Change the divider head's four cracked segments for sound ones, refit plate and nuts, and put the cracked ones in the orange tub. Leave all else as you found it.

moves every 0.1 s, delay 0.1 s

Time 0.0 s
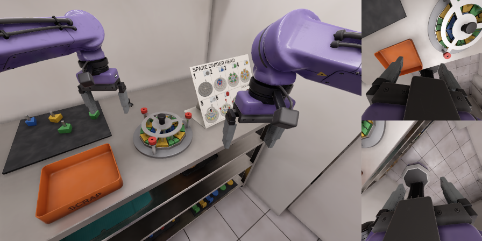C537 R539569319500600500600500502094e605533270 L442570356500600500600500502094e424519274 E499538

hold
R500498500 L500498500
R500493500e500493500 L500493500e500493500
R500486500e500486500 L500486500e500486500
R500478500e500478500 L500478500e500478500
R500472499e499474499 L500472499e500474500
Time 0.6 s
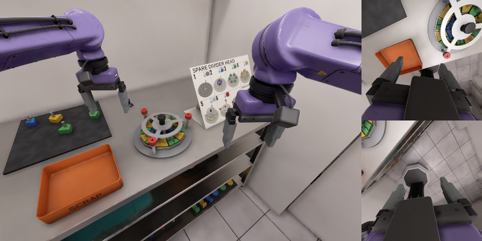C538 R539569319500600500600500502094e605532270 L442570356500600500600500502094e424518274 E499538

R500467499e498471499 L500467500e501473500
R500469500e499471499 L500469500e501473500
R500471500e499472500 L500471500e501473500
R500474500e500473500 L500473500e500473500
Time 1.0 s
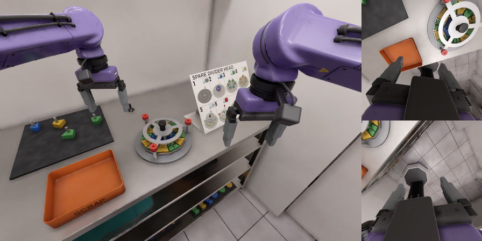C537 R539567319500600500600500502094e605531270 L442568356500600500600500502094e424518274 E499538

R500473500e500473500 L500473500e500473500
R500473500e500473500 L500473500e500473500
R500473500e500473500 L500474500e500473500
R500473500e500473500 L500473500e500473500
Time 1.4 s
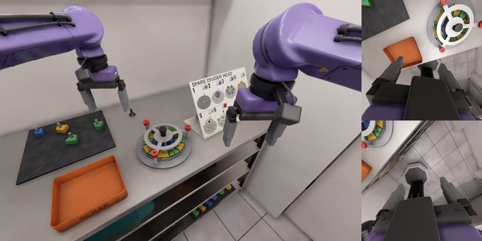C537 R539567319500600500600500502094e604531270 L442568356500600500600500502094e424517274 E499538

R500474500e500473500 L500474500e500473500
R500473500e500473500 L500473500e500473500
R500474500e500473500 L500473500e500473500
R500474500e500474500 L500474499e500473500
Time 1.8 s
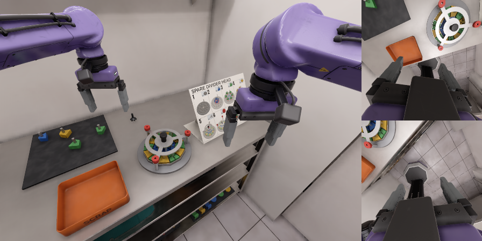C537 R539567319500600500600500502094e604531270 L442568356500600500600500502094e425517274 E499538

R500477500e501476501 L500477499e499474500
R500483500e502480502 L500483500e498477500
hold
hold
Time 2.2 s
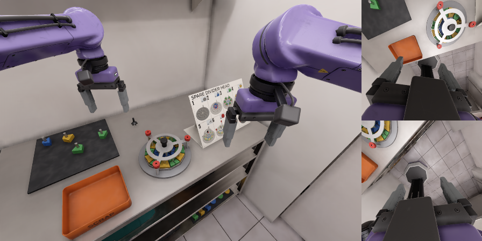C537 R539569319500600500600500502094e605532270 L442570356500600500600500502094e424518275 E499538

R500499500
hold
hold
L500499499
hold
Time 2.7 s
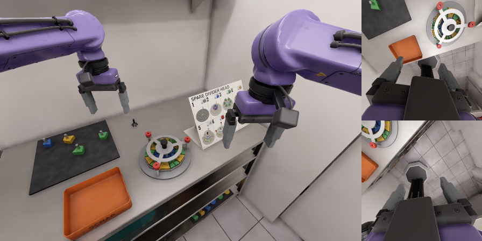C537 R539569319500600500600500502094e605533270 L442570356500600500600500502094e424519274 E499538

hold
L500501500500503500500
L500502499499508500500e506499500
L500504498498514500500e511498501
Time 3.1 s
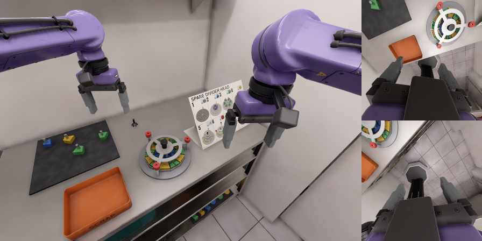C537 R539569319500600500600500502094e605533270 L442570356500600500600500500094e424519274 E499538

L501505498497521500500e517497501
L501506498497526500500e519498501
L501506498497531499500e523498501
L500505498498535499500e525498500
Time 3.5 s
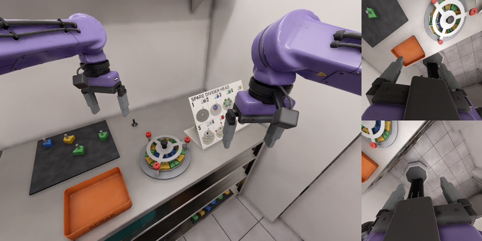C537 R539569319500600500600500502094e605533270 L442572356499600497597500476094e430518275 E499538

L500503499498537498500e527498500
L499501500500538498500e528499499
L499498501501538498500e528500499
L499496502502537498500e527501498
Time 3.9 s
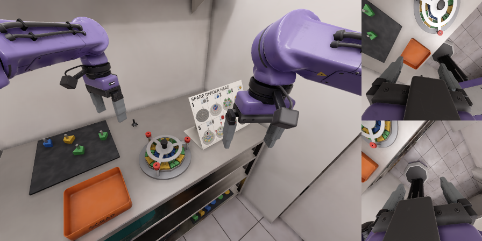C537 R539569319500600500600500502094e605533270 L442573355500600495578497438094e439518274 E499538

L500494502503534499500e525501498
L500493503503530499500e522501498
L500493503503525500500e518501498
L500494502503519500500e513501499
